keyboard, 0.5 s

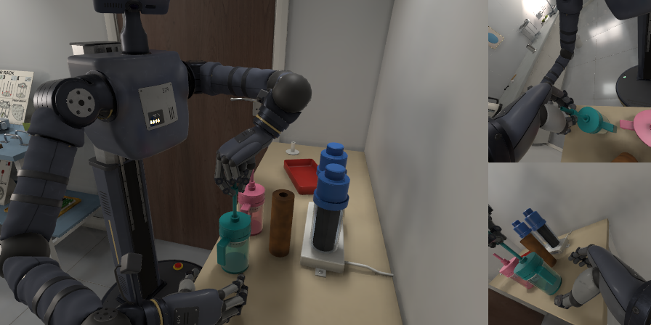R -47 457 435, 21 35 91, 97 -1 -23, 80, tips 15 -1 124, 21 94 125, 4 94 125, -13 95 122, -28 95 107. L -14 312 542, -1 100 -2, 95 1 30, 7, tips 15 -35 124, 23 -59 125, 6 -56 125, -10 -43 56, -22 -42 50. Base. Camera 524, 1 42 91, 100 -1 0

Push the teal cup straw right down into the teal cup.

L> d1 f40 w1 x7
